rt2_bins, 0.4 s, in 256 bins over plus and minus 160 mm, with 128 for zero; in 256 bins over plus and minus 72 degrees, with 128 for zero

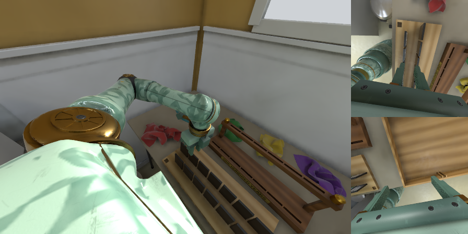R 352 -356 981, 1 0 -100, 1 -100 0, 110. L 330 232 977, -1 0 -100, 99 -11 -1, 26. Base. Camera 107 66 1406, 45 58 -68, 79 -61 0

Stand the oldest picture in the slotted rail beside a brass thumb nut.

0 128 128 128 128 128 128 1 128 128 128 128 128 128 194 130 108 130
